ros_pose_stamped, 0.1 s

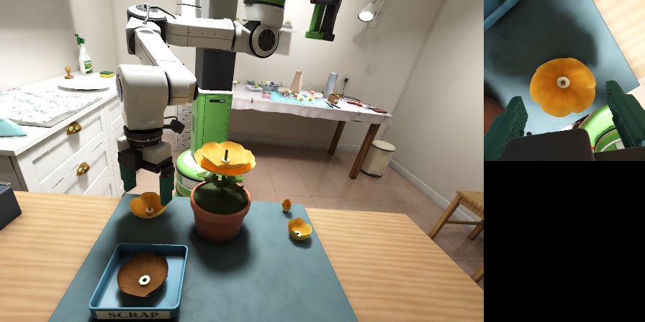R 689 -425 81, 0 0 -100, -73 -69 0, 87. Camera 1136 -459 410, -76 44 -47, 43 89 14
pose: {position: {x: 0.6890, y: -0.4247, z: 0.0814}, orientation: {x: -0.919, y: 0.395, z: -0.002, w: 0.001}}
gripper: {position: 0.0871}

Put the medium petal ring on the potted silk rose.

pose: {position: {x: 0.6892, y: -0.4247, z: 0.0812}, orientation: {x: -0.919, y: 0.395, z: 0.000, w: 0.002}}
